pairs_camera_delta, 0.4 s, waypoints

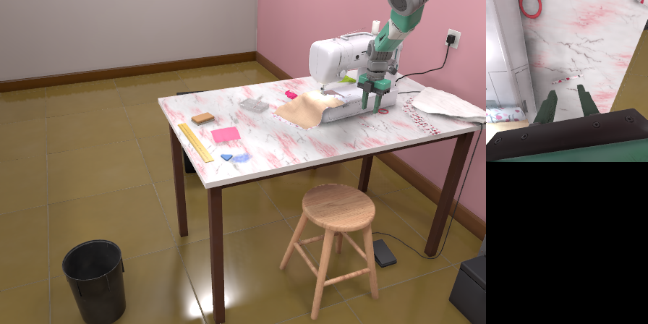R 481 -205 1669, 0 85 53, 67 39 -63, 40. Base. Camera 1530, 0 -85 -52

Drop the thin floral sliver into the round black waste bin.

position x=+2 y=+57 z=+35 rotation rx=+0.0 ry=-1.0 rz=-0.5 | base forward=+0 left=+0 turn_left=+0.0
